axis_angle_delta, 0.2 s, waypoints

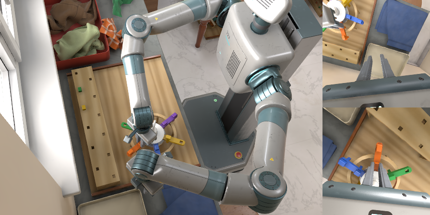R 554 179 117, 0 0 -100, 45 -89 0, 15. L 611 406 290, 0 0 -100, -43 90 0, 28. Base. Camera 717 677 1465, -20 -42 -89, -95 29 7

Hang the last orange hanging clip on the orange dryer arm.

right position: 0.0 0.0 0.0; gripper: 2.8
left position: 0.0 0.0 0.0; rotation: -0.06 0.25 0.97 0.6
base: 0.0 0.0 0.0
